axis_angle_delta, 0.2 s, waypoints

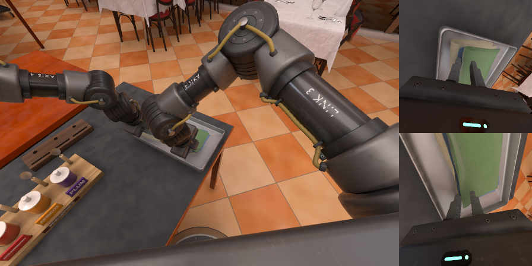R 476 -18 39, 31 -21 -93, 78 -50 38, 22. L 586 145 38, 31 -22 -93, 78 -50 38, 22. Base. Head -7 53. Camera 124 -9 587, 60 -7 -80, -12 -99 0

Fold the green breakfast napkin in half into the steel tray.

right position: 0.0 0.0 0.3; rotation: -0.30 -0.95 0.04 0.1
left position: 0.0 0.1 0.2; rotation: 0.06 -0.14 -0.99 0.4
base: 0.0 0.0 0.0
